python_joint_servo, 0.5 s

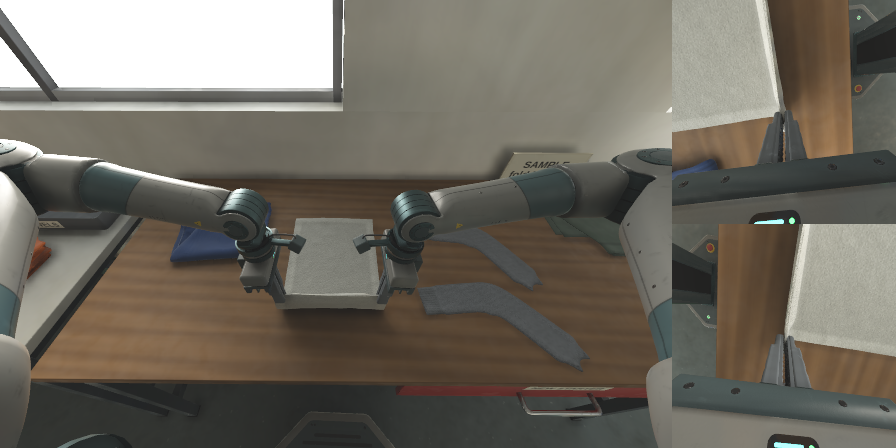R joints 88 34 -103 129 -98 75 5, 428 -98 893, -6 9 -99, 100 2 -5, 4. L joints 91 41 -107 133 -98 73 3, 421 148 893, -5 -9 -99, -100 -2 5, 4. Torso joints 720. Base. Head 2 46. Camera 136 3 1446, 69 2 -72, 4 -100 0
right.servo_j([1.541, 0.592, -1.803, 2.257, -1.705, 1.304, 0.081])
right.gripper.move(0.004)
left.servo_j([1.581, 0.724, -1.862, 2.317, -1.715, 1.268, 0.048])
left.gripper.move(0.004)
torso.move(0.720)
base.move(0.000, 0.000, 0.000)
head.move(0.035, 0.803)

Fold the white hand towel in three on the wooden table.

right.servo_j([1.553, 0.582, -1.797, 2.110, -1.701, 1.289, -0.052])
right.gripper.move(0.000)
left.servo_j([1.596, 0.709, -1.857, 2.169, -1.706, 1.250, -0.078])
left.gripper.move(0.000)
torso.move(0.718)
head.move(0.038, 0.804)
